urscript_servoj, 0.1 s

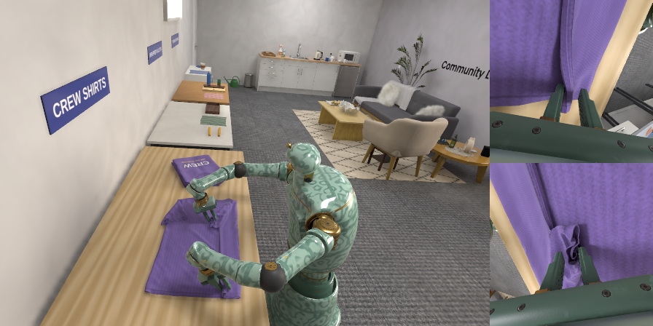R joints 98 19 -85 65 150 -134 8, 558 -125 821, -41 1 -91, 91 0 -41, 24. L joints 106 44 -102 83 157 -129 -6, 495 289 814, -52 1 -85, -85 1 52, 24. Torso joints 182. Base. Camera 566 1047 1781, -11 -88 -46, -99 8 9
servoj([1.7128, 0.3259, -1.4753, 1.1339, 2.6117, -2.3312, 0.1393]) # right
rq_move(199) # right
servoj([1.8518, 0.7718, -1.7819, 1.4423, 2.7372, -2.2564, -0.1000]) # left
rq_move(199) # left
set_torso([0.182])
set_base([0.000, 0.000, 0.0000])

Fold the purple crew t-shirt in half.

servoj([1.7381, 0.3298, -1.4580, 1.1352, 2.5772, -2.3257, 0.1293]) # right
servoj([1.8745, 0.7706, -1.7595, 1.4368, 2.7032, -2.2448, -0.0987]) # left
set_base([0.000, 0.000, -0.0002])
